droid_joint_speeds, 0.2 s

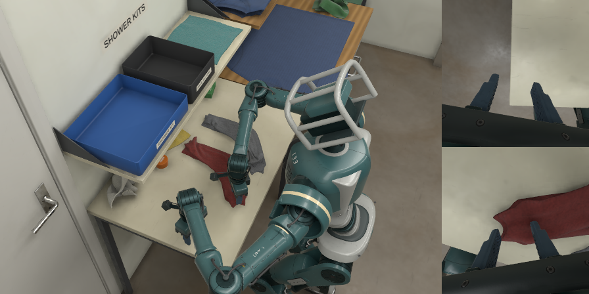R joints 88 4 -102 106 -97 82 63, 318 49 814, 3 -6 -100, 64 -76 6, 48. L joints 102 74 -102 123 -87 88 -142, 366 310 897, -1 0 -100, -18 -98 1, 52. Torso joints 322. Base. Camera -55 982 2255, 28 -59 -76, -91 -41 -1

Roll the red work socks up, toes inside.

[-0.08, -0.03, -0.06, -0.05, -0.10, -0.07, 0.02, 0.57, 0.00, 0.00, 0.00, 0.00, 0.00, 0.00, 0.00, 0.53, 0.000, 0.000, 0.000, 0.00]
